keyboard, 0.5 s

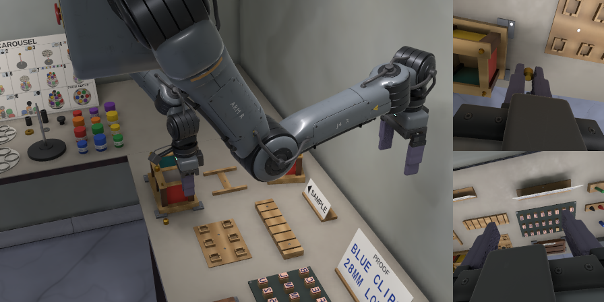R 352 667 1005, 0 100 0, 29 0 -96, 94. L -132 926 1253, 0 100 0, 29 0 -96, 15. Base. Camera 1035, -1 54 84, 100 3 0

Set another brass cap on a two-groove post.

L> a2 r9 w64 x15
